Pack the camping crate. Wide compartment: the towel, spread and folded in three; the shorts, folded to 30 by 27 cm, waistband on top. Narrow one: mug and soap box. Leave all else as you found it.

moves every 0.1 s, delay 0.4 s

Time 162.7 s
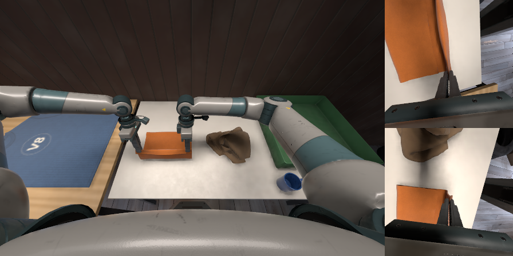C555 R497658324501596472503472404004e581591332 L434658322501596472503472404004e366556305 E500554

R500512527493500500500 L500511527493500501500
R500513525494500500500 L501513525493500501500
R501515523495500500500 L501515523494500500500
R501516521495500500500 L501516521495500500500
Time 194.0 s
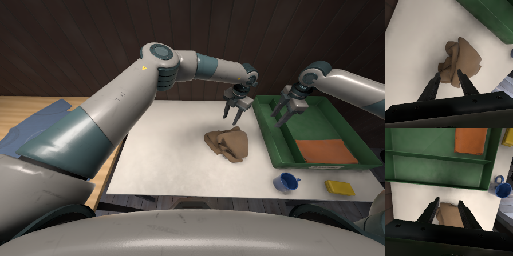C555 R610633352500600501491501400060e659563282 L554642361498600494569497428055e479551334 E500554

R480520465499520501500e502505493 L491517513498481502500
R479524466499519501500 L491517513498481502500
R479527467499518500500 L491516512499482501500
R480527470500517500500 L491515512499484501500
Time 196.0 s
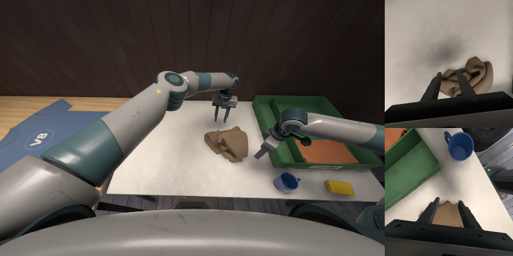C555 R591656319500600500431500428060e661572275 L546661375499599487599499487046e484568331 E500554

L498510494504492503500
L499511494504492503500
L499512493504492502500
L498513493504492502500
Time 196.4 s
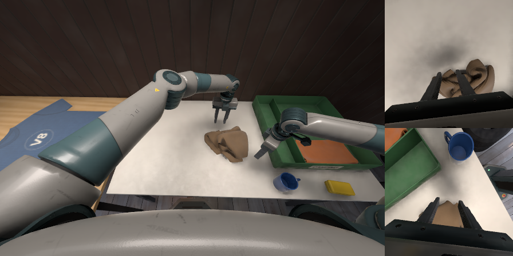C555 R591656319500600500431500428060e661572275 L546663374498600491600502496046e483567331 E500554

L498514493504492502500e505512497
L498514493503492503500e506515494
L498515493503493502500e506516495
L498516492502494502500
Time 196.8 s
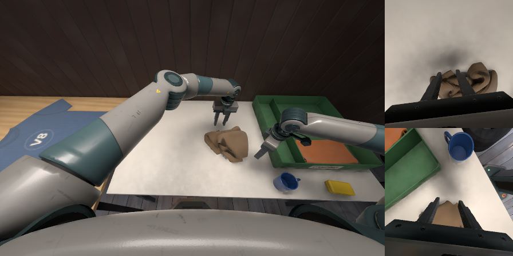C555 R591656319500600500431500428060e661572275 L546667373495600495600506506046e483568331 E500554

L498516492502496501500
L499517492
L499515493
L499513494
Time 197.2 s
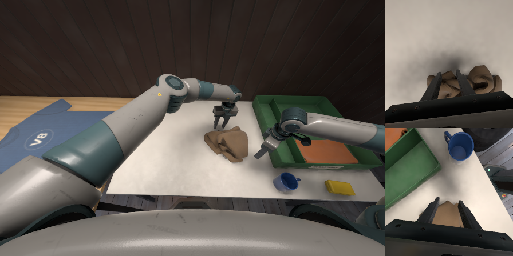C555 R591655319500600500431500428060e661572275 L545672371492600499598508515046e484571330 E500554

Le502512496
L499503497
hold
hold
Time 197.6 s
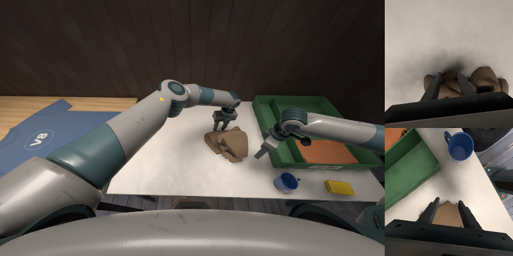C555 R591656319500600500431500428060e661572275 L545679369491600500598509519046e485575329 E500554

hold
L499499499
L499500499
L498502499
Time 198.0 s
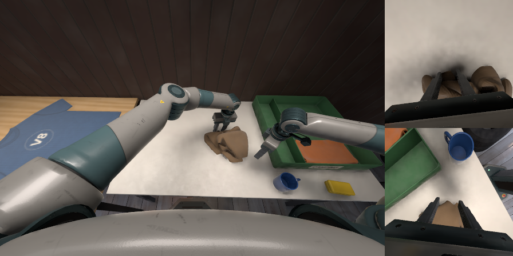C555 R591656319500600500431500428060e661572275 L545681368491600500598509519046e484577329 E500554

hold
L498502498
L499502498
L499503498
L499503499
hold
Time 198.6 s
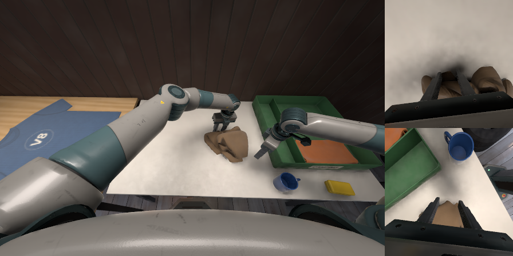C555 R591656319500600500431500428060e661572275 L545681368491600500598509519046e484578328 E500554

hold
R499500500
hold
hold
